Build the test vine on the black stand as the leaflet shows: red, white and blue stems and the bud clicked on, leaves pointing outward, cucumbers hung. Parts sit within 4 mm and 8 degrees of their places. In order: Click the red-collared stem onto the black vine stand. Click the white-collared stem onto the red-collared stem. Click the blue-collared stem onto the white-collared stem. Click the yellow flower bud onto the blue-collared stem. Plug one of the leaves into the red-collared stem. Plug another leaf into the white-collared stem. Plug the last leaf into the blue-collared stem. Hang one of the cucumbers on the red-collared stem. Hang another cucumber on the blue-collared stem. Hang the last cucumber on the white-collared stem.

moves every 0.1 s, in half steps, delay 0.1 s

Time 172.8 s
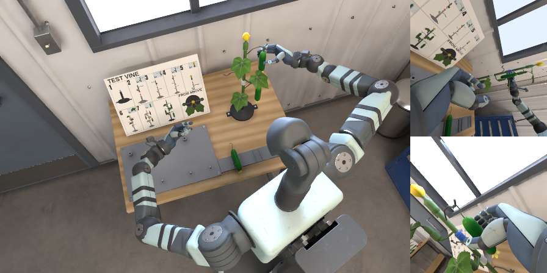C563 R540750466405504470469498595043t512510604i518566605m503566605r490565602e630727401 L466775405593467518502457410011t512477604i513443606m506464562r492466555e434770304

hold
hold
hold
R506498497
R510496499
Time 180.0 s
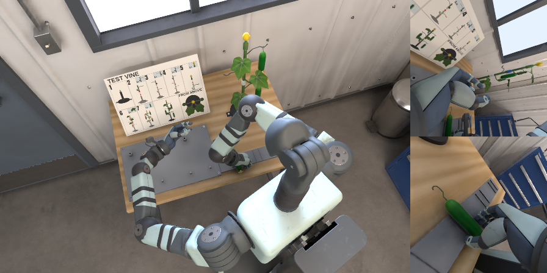C563 R514833387487599497595513527035t512515604i518563605m503563605r490563602e524728393 L465776405592467518502457410011t512477604i513443606m506464562r492466555e434770303

Rt500504500i500495500m500495500r500495500
Rt500504500i500496500m500495500r500495500
Rt500504500i500496500m500495500r500495500
Rt500504500i500496500m500495500r500495500
Rt500499500i500495500m500495500r500495500
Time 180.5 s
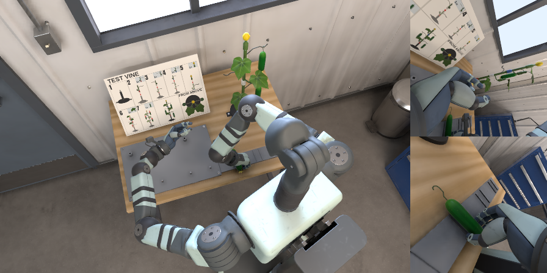C563 R514833387487599497595513527025t513519605i518558605m503556605r490555602e524728393 L465775405592467518502457410011t512477604i513443606m506464562r492466555e434770303

Rt500501500i500499500m501500500r500496500
Rt500507498i500498499m500500499
Rt501513497i500495498m500499499
Rt501515496i499493498m500496499r500498499
Rt501513497r500497499
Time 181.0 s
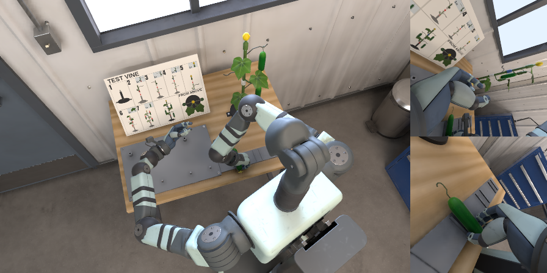C563 R514833387487599497595513527021t513522604i517556605m503556605r489553602e524728393 L465775405592467518502457410011t512477604i513443606m506464562r492466555e434770303

Rm500495498
Rt500512497
hold
Rm500496499r501497499
hold
Lt500505501i500494501m499500505r500500501
Lt500515502i500483501m499497518r499502513
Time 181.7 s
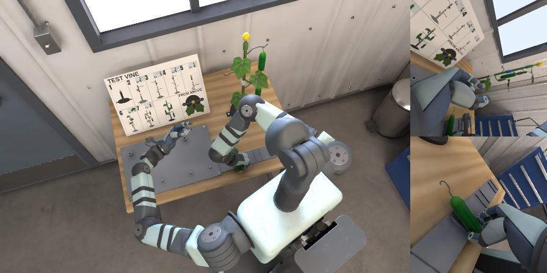C563 R514833387487599497595513527021t514522604i517556605m503555605r490553602e524728393 L465775405592467518502457410012t512478604i513442606m505464563r492466556e434770303

Lt500525501i503475500m498479536r498491534
Lt501527498i503477498m498452536r497458544
Rt499512497 Lt501519497i504484497m499451522r498444531
Lm500472506r499455511
Lm500487500r501481499
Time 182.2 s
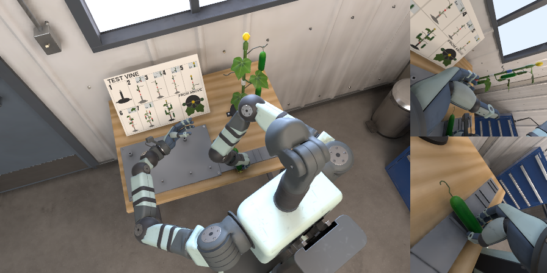C563 R514833387487599497595513527021t513522604i517556605m503555605r490553602e524728393 L465775405592467518502457410080t513509604i517412604m503416605r489418603e434770303

Lr500492499
Lm500496500
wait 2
Rt498512497i501494499
Lt500494501i500506501m500501500r500502500
R503496497 Lt500491501i500510501m500505500r500506500
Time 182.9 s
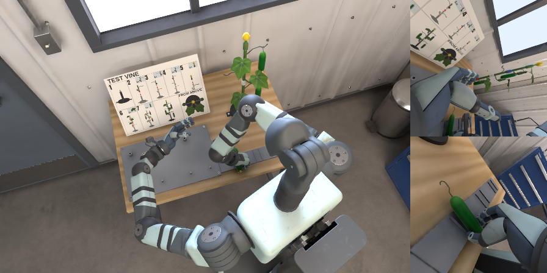C563 R514833387487599497595513527021t513522604i518556605m503555605r490553602e524728393 L465775405592467518502457410080t513510603i517411604m503411605r489410602e434770303

R501490499 Lt500488501i500511501m500508500r500509500
R503482500 Lt500489500i500511500m500510500r500510500
R503474500 Lt500489500i500511500m500511500r500510500
R503462503500496506500 Lt499489500i500510500m500511500r500510500
R501452507500492511500 Lt499494500i500505500m500511500r500511500
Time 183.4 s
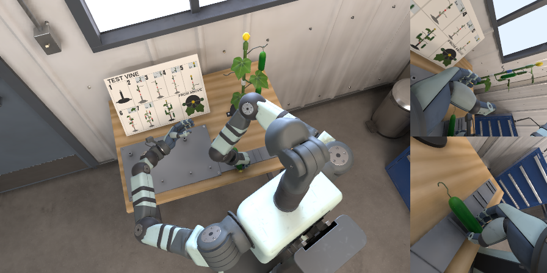C563 R513829387487599497595514527021t513522604i518556605m503555605r490553602e525723394 L465775405592467518502457410054t513493605i517429605m503424605r489424602e434770303

R500448511501486518500 Lt500496500i500501500m501500500
R495448515501482524500 Lt501491499i500504500m500499500r500505500
R492452518502480528500 Lt500499500i500502500m500503500r500501500
R491456520502478528500 Lr500501500
R488458520503476530500 Lm500505500
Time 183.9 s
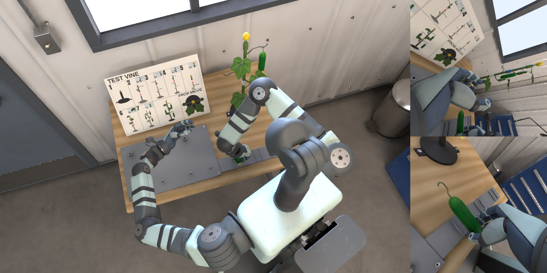C563 R511816391468595495586531541021t513522604i518556605m503555605r490553602e536709400 L465775405592467518502457410039t513485604i517435605m503430605r489433602e434770303

R485460519503478530500 Lm500503500
R485460519506478530500
R484462518506476530500
R483464517508476528500
R480464516509478530500
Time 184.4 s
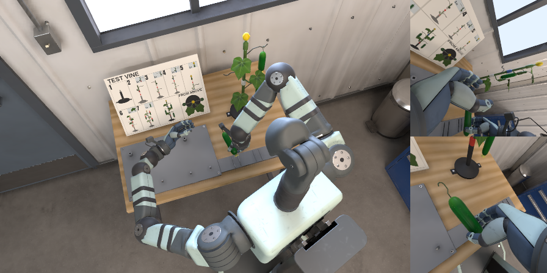C563 R506806396446583489564549559021t513522604i518556605m503555605r490553602e548700405 L465775405592467518502457410040t512487605i517435605m503434605r489434602e434770303

R477462516511478529500
R476464515511478529500
R474464513513478529500
R474464511515478527500
R473462509515478527500e546510520
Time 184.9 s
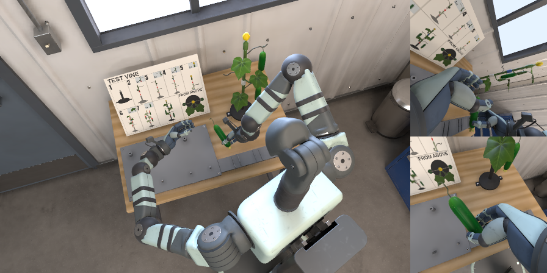C563 R499796400429568485537555575021t513522604i518556605m503555605r490553602e560698409 L465775405593467518502457410040t512487605i517435605m503434605r489434602e434770303

R470462509516478529500e548516521
R470462509518480527500e542518518
R470462506519482529500
R467464503519484529500
R469468502519486529500
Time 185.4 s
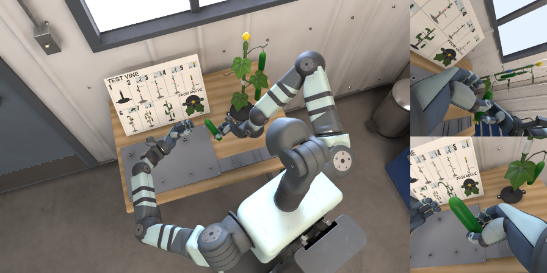C563 R489785402416550480506546588021t513522604i518556605m503555605r490553602e570702413 L465775405593467518502457410040t512487605i517435605m503434605r489434602e434770303

R472474502518488527500
R474480502516490523500
R482486501510492516500
R487492498505494509500
R494496497503498506500
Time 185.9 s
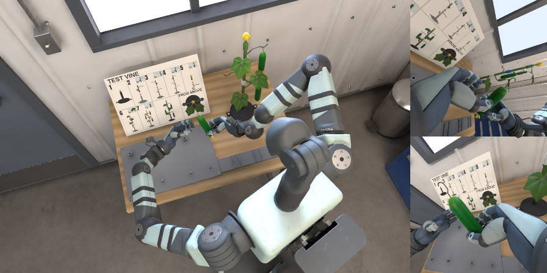C563 R483780403410538478492536593021t513522604i518556605m503555605r490553602e576710417 L465775405593467518502457410040t512487605i517435605m503434605r489434602e434770303

hold
hold
hold
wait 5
R502498496 L503498500
hold
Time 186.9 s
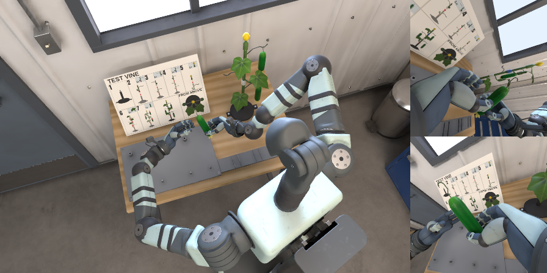C563 R482780403410537478492535593021t513522604i518556605m503555605r490553602e576711417 L465775405593467518502457410040t512487605i517435605m503434605r489434602e434770304

R500498497
hold
hold
L509494497501498501500
L514490498
L521484496503496503500e496498487
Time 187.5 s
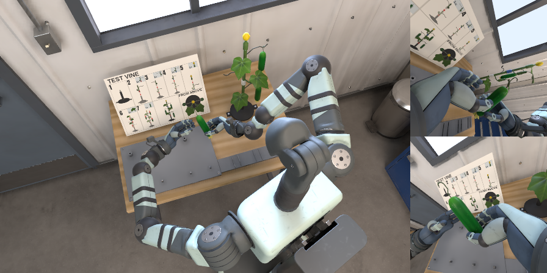C563 R482780403410537478492535593021t513522604i518556605m503555605r490553602e576711417 L467775405593467519503457410040t512487605i517435605m503434605r489434602e435771303

L528480498504492504500e492496483
Ri499495499m501495498 L531482498e493496487
L530486499501496501500
L527488502501498501500
R501500499 L525490503
